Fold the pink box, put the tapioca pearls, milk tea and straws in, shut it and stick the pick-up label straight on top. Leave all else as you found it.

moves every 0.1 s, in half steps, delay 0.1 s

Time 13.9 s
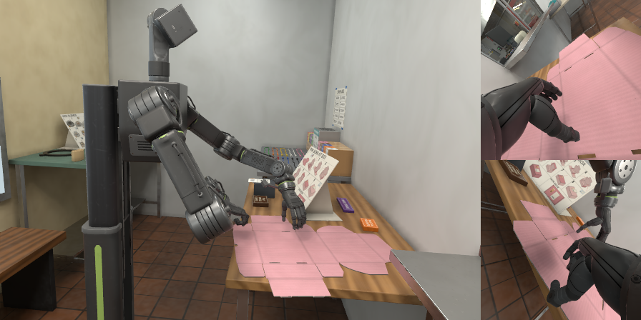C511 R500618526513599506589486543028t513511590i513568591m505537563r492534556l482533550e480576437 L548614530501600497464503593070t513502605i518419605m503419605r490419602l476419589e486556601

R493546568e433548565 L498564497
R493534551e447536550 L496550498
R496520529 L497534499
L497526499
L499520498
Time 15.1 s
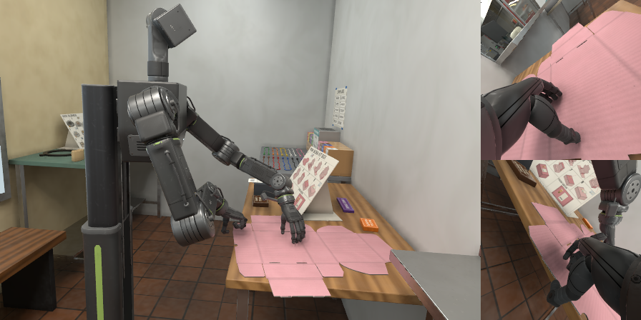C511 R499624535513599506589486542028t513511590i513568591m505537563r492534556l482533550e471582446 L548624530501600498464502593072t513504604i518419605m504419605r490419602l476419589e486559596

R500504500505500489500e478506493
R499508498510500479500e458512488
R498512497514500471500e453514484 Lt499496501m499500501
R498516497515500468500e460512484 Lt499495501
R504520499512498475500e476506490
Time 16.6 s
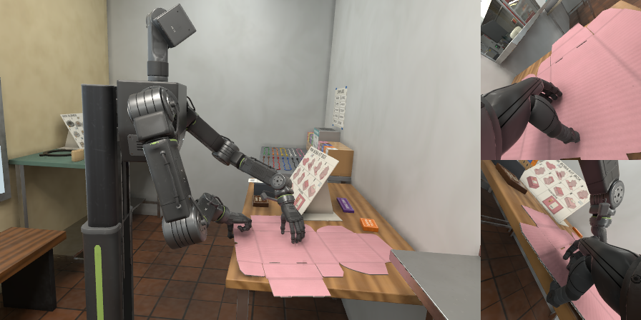C511 R506625534529595514585468541029t515510591i513568591m505537563r492534556l482533550e467583442 L548624530501600498463502593069t513502605i518422606m503419605r490419602l476419589e486559596

R554424415e544460422 Lt500491501i500502500m500503500
R572420400t498501499e548448407 Lt500495501i500499500m500500501
R588428394t497502499e546440404 Lt500506499i500495499m500497500
R603448396e545436409 Lt500510499
R612470402e540436420 Lt501514499
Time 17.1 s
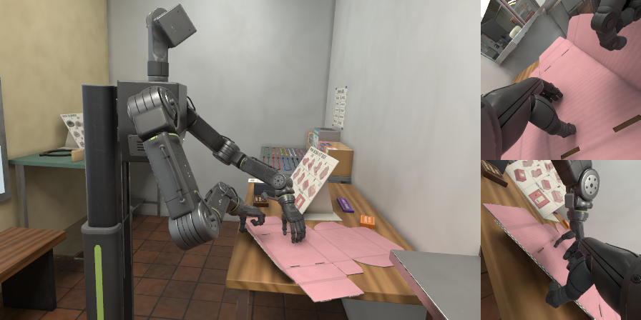C511 R519613516525596512586472542030t515509591i513568591m505537563r492534556l482533550e475574426 L549624529500600499464501593060t511492605i518421605m503420605r490419602l476419589e487559596

R616500411t496503498e533444439 Lt502516499
R610520423 Lt503516498
R581524445 Lt504513497
R544514468
R492494484t497502499
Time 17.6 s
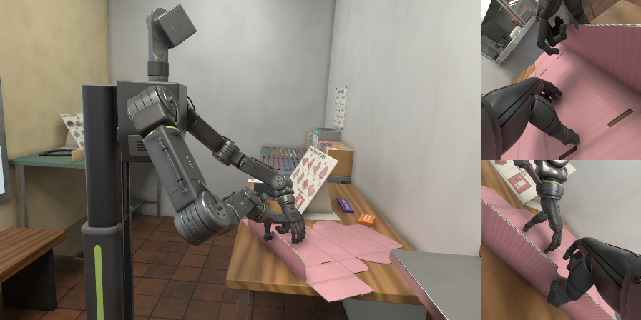C511 R537614503525596512586472542029t513511590i513568591m505537563r492534556l482533550e480566418 L549624529501600498464502593074t512505604i518419605m503418605r490419602l476419589e486559596

R448478492500502500500 Lt503505499m501501501
R422476495500510500500t498502499 Lt504504499m501502501
R414482498500518500500e458520495 Lt504503500
R417494499500530500500e455532512 Lt504502500
R422504500500536500500t501500499e451542524
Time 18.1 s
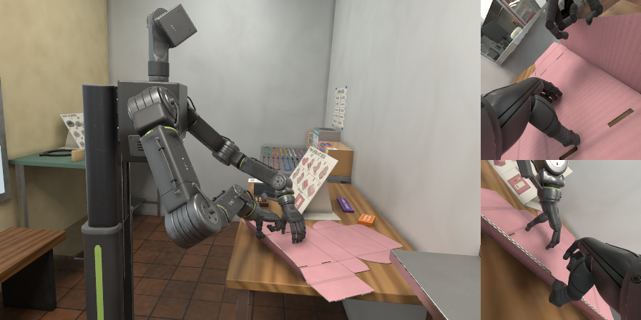C511 R525611501526596511589472535027t511513590i513568591m505537563r492534556l482533550e473568415 L549624529501600498464502593074t512505604i518419605m503418605r490419602l476419589e486559596

R425510500500542500500t502499500e435552537 Lt504501500m501502501
R431512501498542501500t502498501e426556543
R448508502498532501500e438544537 Lt504500500
Lm501503501
Lt504500500
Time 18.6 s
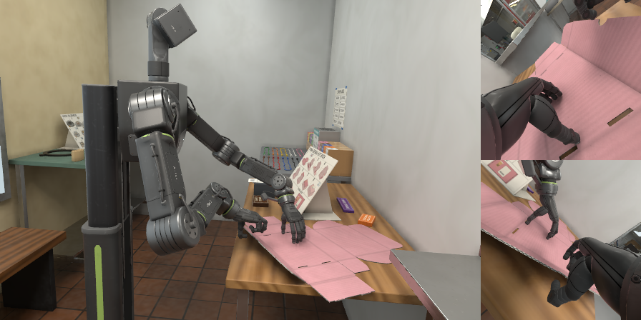C511 R514613501527596504595472514028t513511591i513568591m505537563r492534556l482533550e462577422 L549624530501600498464502593073t512504604i518419605m503417605r490419602l476419589e486559596

R496502501 L494512502t504500500
Lt504499500m501504500
Lt504498501m501504501
R501500497502498499500t501502500i500497500 Lm501505501
R509500477501488494500t501505500i500495500e491484465
R518500456503476491500t501505500e482464435 Lt504497501
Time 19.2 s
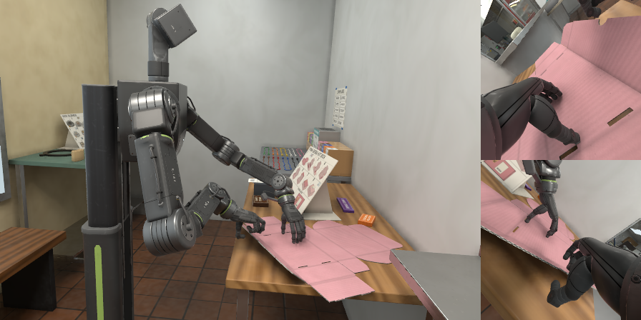C511 R513613501527596504595472513027t513512591i513566591m505537563r492534556l482533550e461577421 L549624530501600498464502593073t512504604i518419605m503418605r490419602l476419589e486559596

R527500436504466488500i500495500e485444411 Lm501505500
R529498429504462485500t500502500i500497500e491430402 Lt504496501
R531498425506460484500e497420403 Lm501506500
R531500428506460484500t500497500e499420413 Lm500505500
R531508445504468488500t500503499i501494499m500500499r500500499l501500499 Lt505495501
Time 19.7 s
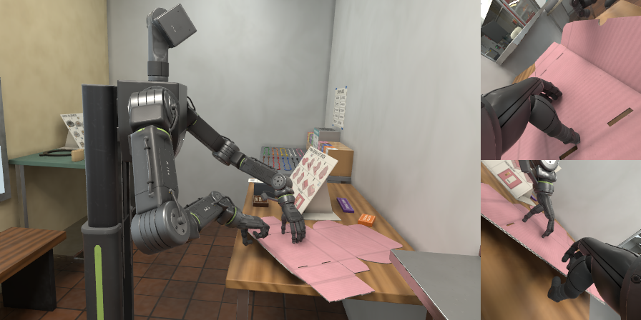C511 R519613489534593513587464532019t513517591i514561591m505537563r492534556l482533550e459565404 L549624530501600498464502593073t512505604i518419605m504419605r490419602l476419589e486559596

R531516467503478493500t500501500i500500501m499500500r500500499l501500500 Lt505494501
R534524489502488496500t500504499i500496499m500500499 Lm500504501
R536526502t501500500i499503500m500500501r500500501 Lt505493501
R526522506i500502500
Rt500499501 Lt505493501
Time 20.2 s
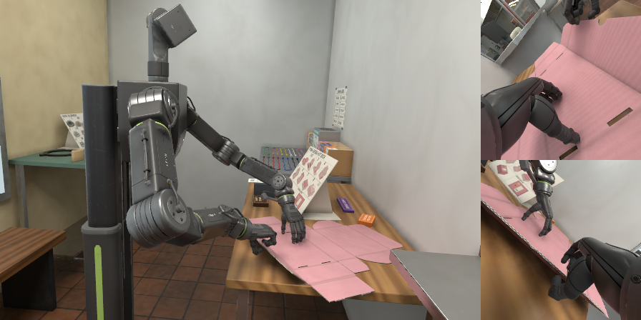C511 R525617485536591519581459542016t514519590i514559591m505537562r492534555l483533550e461562402 L549624530501600498464502593072t512504604i518419605m504419605r490419602l476419589e486559596

Lt505493501
Lt505492501
hold
Lm499505501
Rt500503499i500497500 Lt505491501
Rt500506499i500495500 L496508501
L496506501t506491502
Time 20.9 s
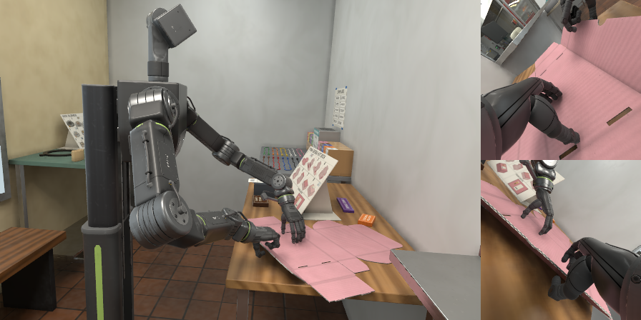C511 R526618485536591519581459542016t514519591i514559591m505537563r492534556l483533550e461563402 L549624530501600498464502593072t512504604i518419605m503419605r490419602l476419589e486559596

Rt501503500i501495500 Lt506490502
Ri501495500
Rt501501500i501495500
Rt500502500i500495500 Lm500504500
Rt500503500i500495500 Lm500503500
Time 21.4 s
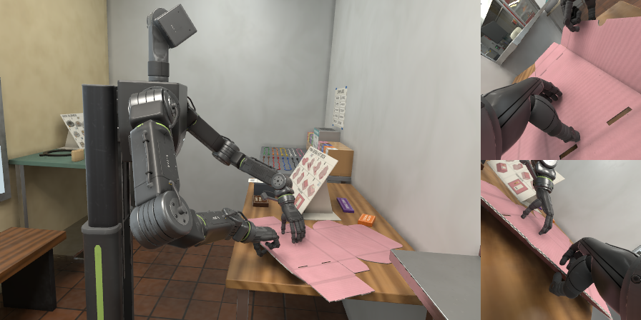C511 R526618485536591519581459542007t515524590i515551592m505537563r492534556l483533550e461563402 L549624530501600498464502593069t513502605i518419605m503420606r490419602l476419589e486559596

R498500501t500504500i501495500 L496506501
R493500504500502500500i501495500 Lm500501500
R484498508500506500500t500501500i501495500 Lt503493500
R470498516500512500500t500501499i500498499m500500499 Lm500500499
R458498524500518500500t501508495i501493494m500500498r500500498l500500499 Lt502495500
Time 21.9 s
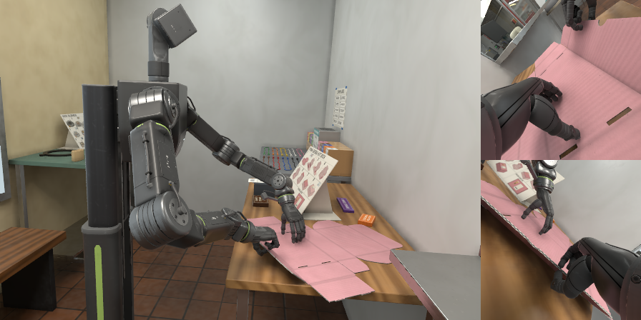C511 R525618485536591519582459541001t515527591i516545592m505537563r492534556l483533550e460564403 L549624530501600498464502593067t515500605i518419605m503422606r490419602l476419589e486559596

R446500534500524500500t502518490i503485488m500500497l500500498 Lm500499500
R436500541500530500500t504522485i505481484m500500497r500500497 Lt501496501m500498500
R433500548500532500500t503521486i504482486m500500497l500500498e459554557 Lt500496501m500498500
R434500549498532501500t503523485i504481486m500500497r500500498l501500498 Lt499495501m500498500
R444500545498528501500r500500498 Lm500498500
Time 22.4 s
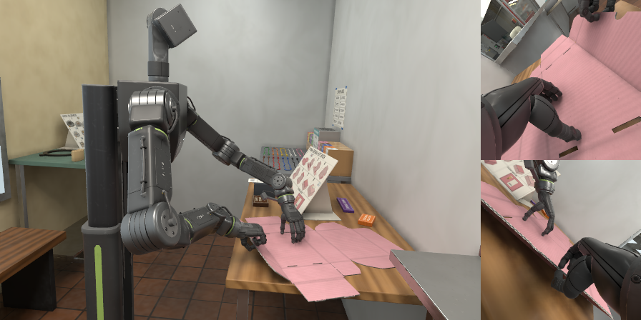C511 R515618492539591513587459526000t515529590i516543589m505537559r492534553l482533548e452572411 L548624530500600499464502593070t515503605i518419605m503420605r490419602l476419589e486559596

R453500541498524501500m500500497r500500498l500500498 Lt498493501
R465502531498518501500t503522483r500500498l500500498
R475502524 Lt498492501m500499501
R485502513498506501500m500500498r500500498l500500498
R491502508
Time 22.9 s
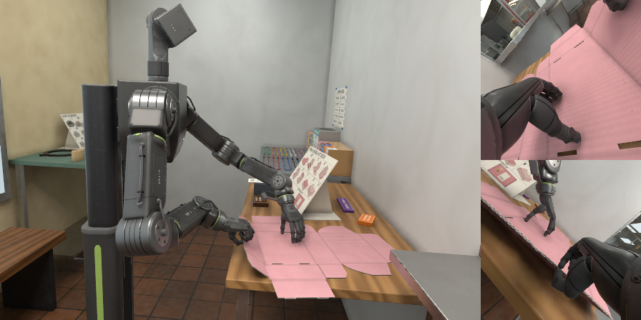C511 R508618498541591507590459514000t515530591i516544590m505537555r492533550l482533545e447578419 L548624530501600498464502593072t513504604i518419605m504419605r490419602l476419589e486559596

Lt499492501
Rt503522483m500501498r500501499l500501499 Lt499492501
hold
hold
R508498504499488506500t501513492i502489493 L497514499t499492501
R518494509498478511500t500500499i500499500m500499501r500499500l500499500 L497520499
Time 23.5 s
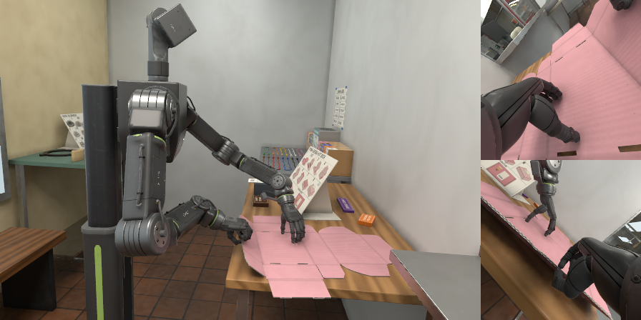C511 R507618498541591506590459513000t515530591i516544591m505538552r492534548l482534543e447579420 L548624530501600498464502593071t513503605i518419605m504419605r490419602l476419589e486559596

R528492513496470515500t500499500i500501500 L497522499
R535490515495466518500t500499500i499502501 Lt500491501
R539490515494464519500t500499500i499503501
R538488513495466518500t501498499i500503500
R541480511496474512500t500493499i499510500m500500503r500500502l500500502
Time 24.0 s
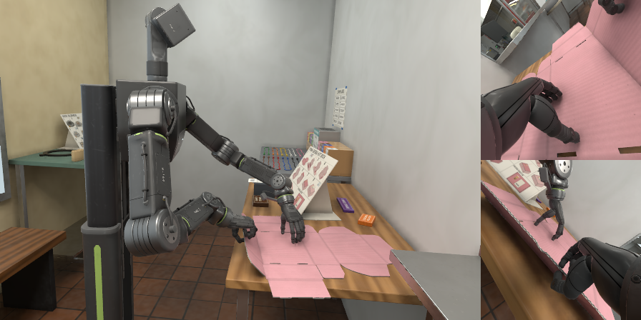C511 R512616501530595510589468532003t515526591i516546591m505537553r492533548l482533543e457575416 L548624530501600498463502593072t512503604i518419605m504419605r490419602l476419589e486559596

R545472513t499488499i498515500m500500505r500501504l500500503
R555468516t498483500i498518501m500500507r500500504l501500505e556488508 Lt500489501m499499501
R561470519t497485497i498514500
R568476522t496490497m500500504r500500502l500500503
R571486522t496495497
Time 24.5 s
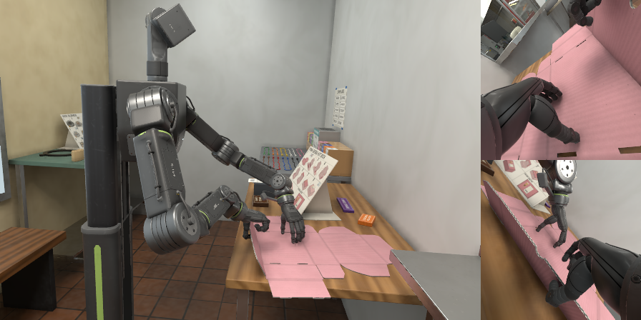C511 R521612503526596512587472540032t514507591i513566591m505537561r492533553l482533548e467572417 L548624530501600499464502593072t512503604i518419605m504419605r490419602l476419589e486559596

R572498524r500500502 Lm499499501
R572510524t500501496l500500501 Lt501488501
R571522522t501502496r499500502
R566528518t502503496
R549526512t502503496
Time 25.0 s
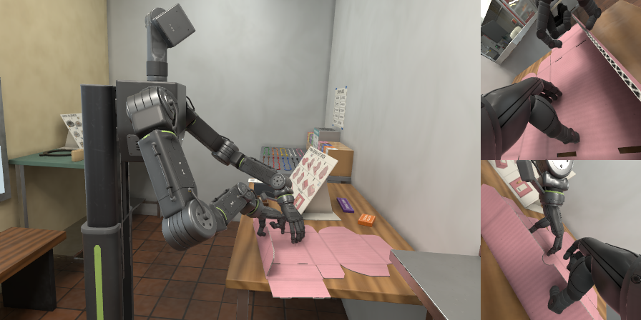C511 R533612508525596512587472540034t511506591i513568591m505537562r492533555l482533550e475573423 L548624530501600499464502593072t512503604i518419605m503419605r490419602l476419589e486559596

R523514506 Lt501488501m499499501
R481494496t501501496 Lt501487501
R439478486e473496468
R410476467
R396484454t500498497
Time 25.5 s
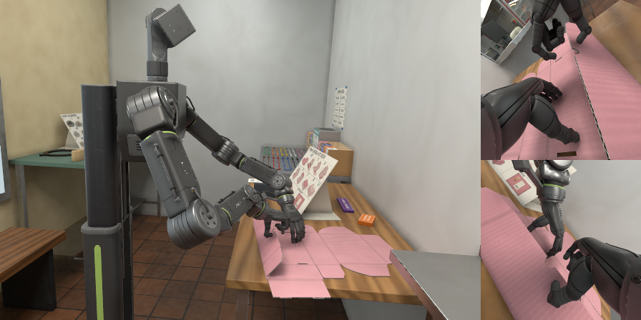C511 R533612508526596512587472540028t513512590i513568591m505537562r491533556l482533550e473573422 L548624530501600498464502593071t512503604i518419605m504419605r490419602l476419589e486559596

R405494442503494498500t500497497
R420502436505486494500
R444504432509476489500t500497498
R462506429510468483500t500498500 Lt501486501
R476504429514464481500t500499500 Lt501486502
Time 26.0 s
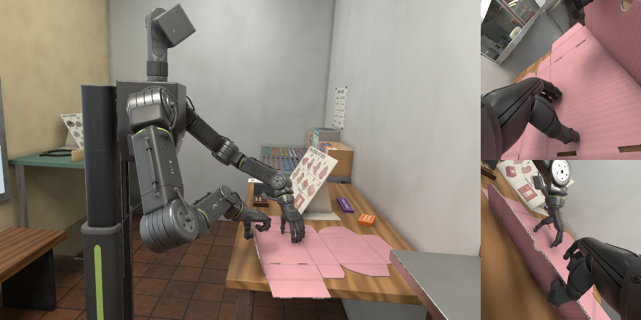C511 R517611497529594517583467545028t513512590i513568591m505537562r491533556l482533550e461566406 L548624530501600498464502593071t512503604i518419605m504419605r490419602l476419589e486559596

R482504430515460480500
R484504431515460480500 Lm499500502
R484504431515458480500
R483504436514458478500
R483508436514458481500
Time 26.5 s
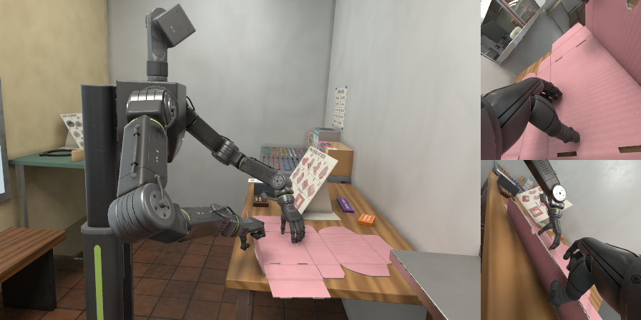C511 R514611484536587534563451560029t513511590i513568591m505537562r491533556l482533550e449556394 L548624530501600498464502593071t512503605i518419605m504419605r490419602l476419589e486559596

R484510448508470487500e384532525 Lt501485501
R489512462e421524522 Lm498499501
R494508477499494498500e459512514
Re485506506
R503502498
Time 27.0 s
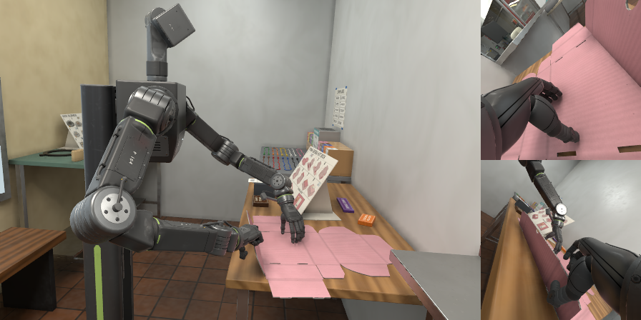C511 R511611477535583544549444566029t513511590i513568591m505537562r491533556l482533550e434559398 L548624530501600498464502593071t512502605i518419605m503419606r490419602l476419589e486559596

Lt502485501
Lm499500500
hold
R506502498
R519502482
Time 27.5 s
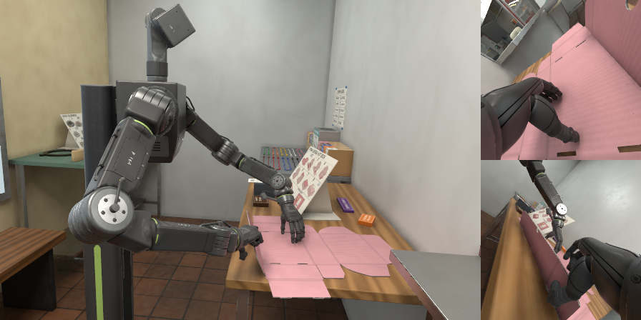C511 R511612476536583543549444567029t513511590i513568591m505537562r491533556l482533550e434560398 L548624530501600499464502593071t512503604i518419605m503419605r490419602l476419589e486559596

R537502465 Lt502485501
R554492466499500503500
R567484478500500507500
R574476495 Lt503485501
R577476510
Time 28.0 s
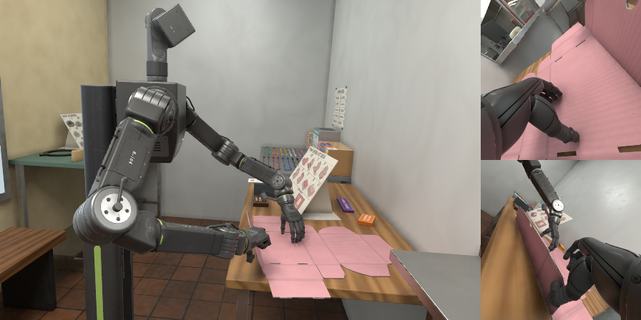C511 R519610472534583544550445567029t513511590i513568591m505537562r491533556l482533550e441558396 L548624530501600499464501593071t512503604i518419605m503419605r490419602l476419589e486559596

R575478524 Lm499500501
R570482539
R558484553
R547486565
R527488576t499501500
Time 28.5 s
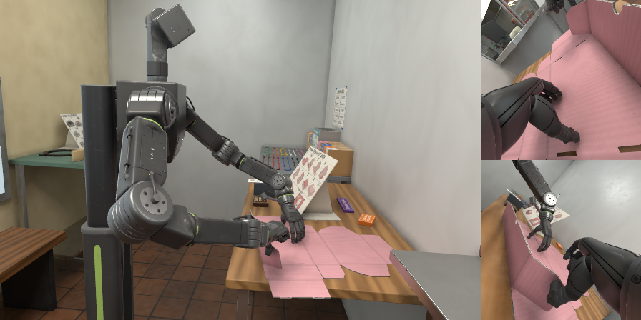C511 R532607478533584544551445567029t513511591i513568591m505537562r491533556l482533550e459555396 L548624530501600499464501593071t513503604i518419605m503419605r490419602l476419589e486559596

R509492581 Lt502484501m499500502
R483496582499500498500
R458502577499500496500
R445506564499500491500 Lt502484501
R444510550499500488500t501500500
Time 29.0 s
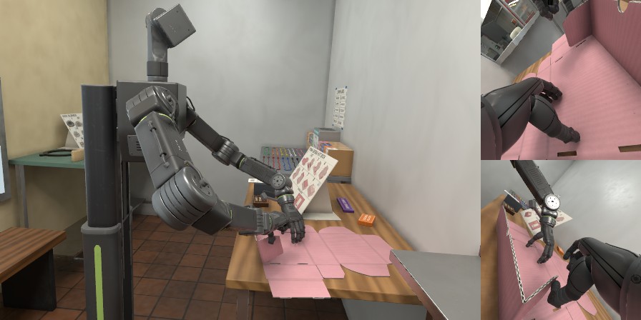C511 R531605493535583544550444566028t512511591i513568591m505537562r491533556l482533550e475550399 L548624530501600498464502593071t513503604i518419605m504419605r490419602l476419589e486559596

R461508531500500490500
R483506511
R524500479499500503500t502500500
R555496446501500512500 Lm498501501
R560492425499500513500
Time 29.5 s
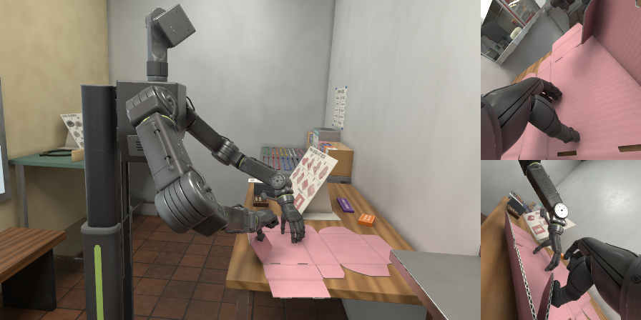C511 R527606496538582543548442566028t513511591i513568591m505537562r491533556l482533550e474551399 L548624530501600498464502593071t513502604i518419605m504419606r490419602l476419589e486559596

R546490415
R532490415499500506500
R549502419495498506500t499500500e435534496
R576514427488496511500e474538515 Lm498501500
R610526437482494512500e525534536
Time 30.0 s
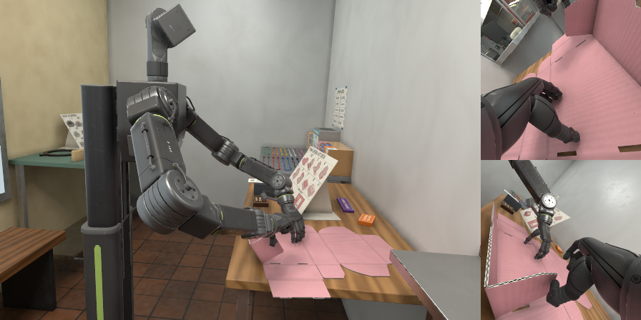C511 R536605481533584543550446567028t513511591i513568591m505537562r491533556l482533550e465554396 L548624530501600498464502593071t512503604i518419605m503419605r490419602l476419589e486559596

R631532447479492515500e565526550
R644536455479490515500
R647536460477490516500 Lm499501501
R638540464475490517500
R623548467471492517500
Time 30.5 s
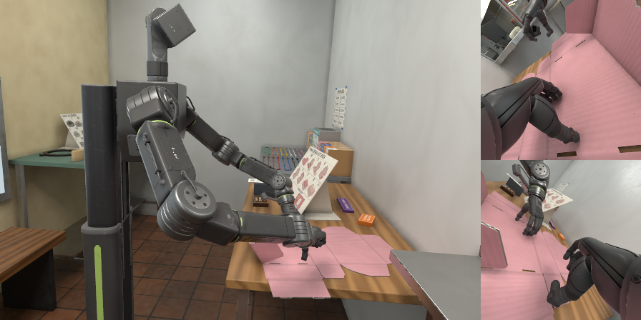C511 R560611471522592533550460577028t513511591i513568591m505537562r491533556l482533550e480558409 L548624530501600499464501593071t513503604i518419605m503419605r490419602l476419589e486559596

R589564474466494521500
R556576479461498521500 L497520499t502483502
R530564487468500517500
Lm498501502
hold
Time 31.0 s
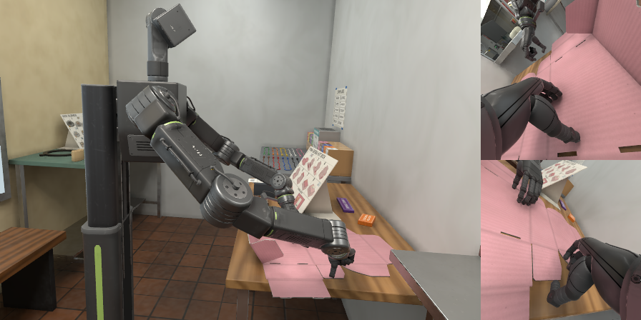C511 R573623466508599515551483584028t513511591i513568591m505537562r491533556l482533550e494557423 L548624530501600499464501593071t513503605i518419605m504419605r490419602l476419589e486559596

R502506499
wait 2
Lt501484501
hold
R502510503
R506520508
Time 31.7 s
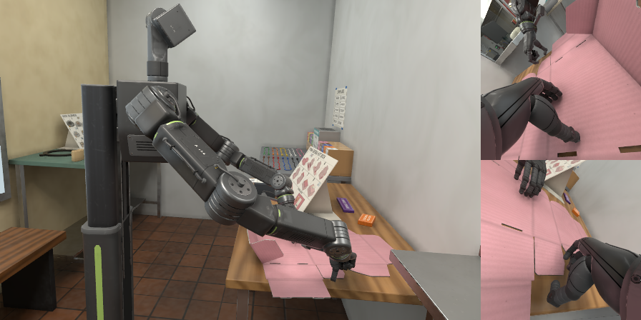C511 R574625466508599512552486584028t513511591i513568591m505537562r491533556l482533550e495557423 L548624530501600498464502593071t513503605i518419605m503419605r490419602l476419589e486559596

R505522514
R504516519
R502510521
R500506522 Lt501484501m498500501
R500504517
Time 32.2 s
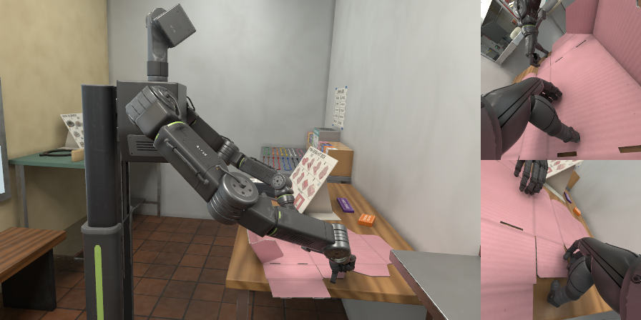C511 R574627468508599512552486584028t512511591i513568591m505537562r491533556l482533550e496558427 L548624530501600498464502593071t513503605i518419605m503419605r490419602l476419589e486559596

R499504513
R498500508513500494500
R499494506526500485500t502500500
R498488504539500479500
R497484502544500475500t504501499
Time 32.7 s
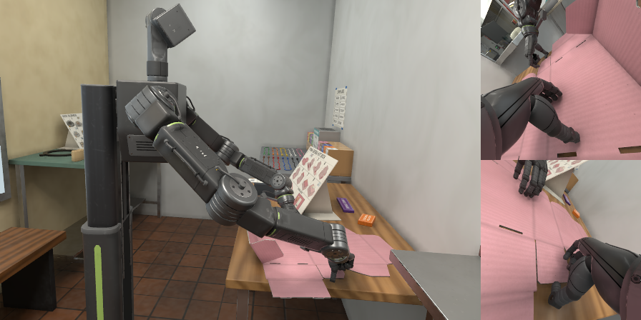C511 R574627470511598518551478583030t511510591i513568591m505537562r491533556l482533550e493560426 L548624530501600498464502593071t512503604i518419605m503420605r490419602l476419589e486559596

R497478502544500472500
R498472504544500472500t505502499 Lm499499501
R497466509534502479500t505503499
R498460518523502487500t506503499
R499454527 Lm499498501
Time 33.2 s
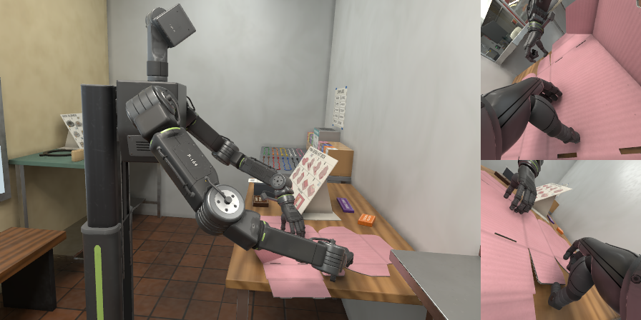C511 R574621470526587542545450574030t510510591i513568591m505537562r491533556l482533550e488566426 L548624530501600498464502593071t512504604i518419605m503420605r490419602l476419589e486559596

R499450537t507503499
R499460537t507503499 Lt502483501
Lm500497501
R499492523t508502499
Rt508500499 Lm500497501
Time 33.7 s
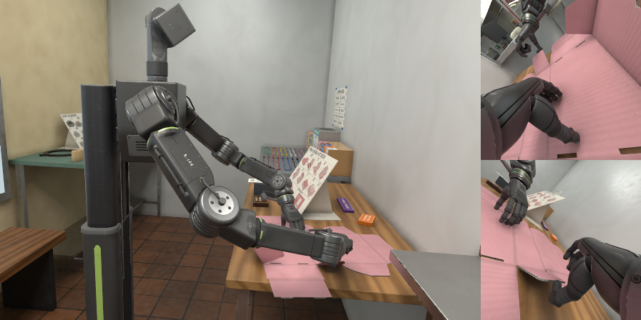C511 R574613473528585545544448573026t511513590i513568591m505537562r491533556l482533550e486564422 L548624530501600498464502593071t512503604i518419605m503420605r490419602l476419589e486559596

hold
Rt507497500 Lm500497501
Rt506496501
Rt506495501
Rt506495501
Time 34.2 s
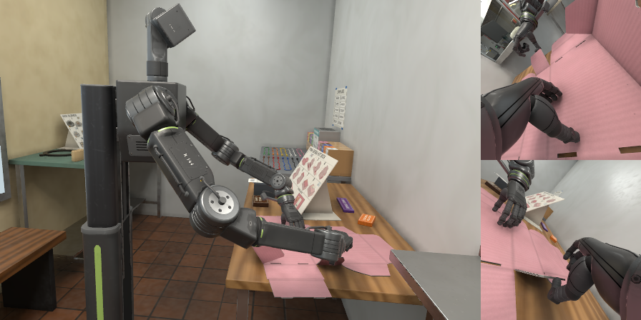C511 R574612474528585545544447572025t513514589i513568591m505537562r491533556l482533550e486564422 L548624530501600499464502593071t512503604i518419605m503420605r490419602l476419589e486559596

Rt507495500 Lt502483501m500496501
Rt507495500
R497510514
Lm500496501
Rt508497500
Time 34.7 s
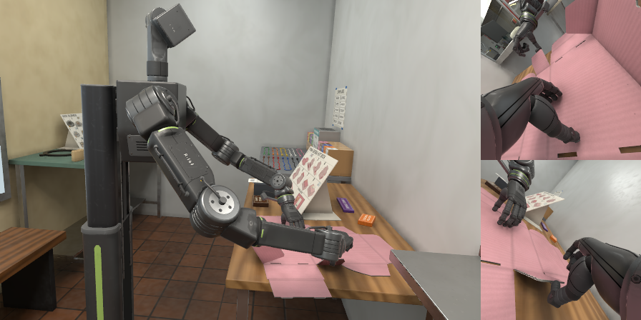C511 R574612473528585545544447573029t512511591i513568591m505537562r491533556l482533550e486564422 L548624530501600499464502593071t513503604i518419605m503420605r490419602l476419589e486559596

hold
R495502521508500497500
R495488535516498492500t509499499
R494478552521498488500 Lm501495501
R494478569t510499499
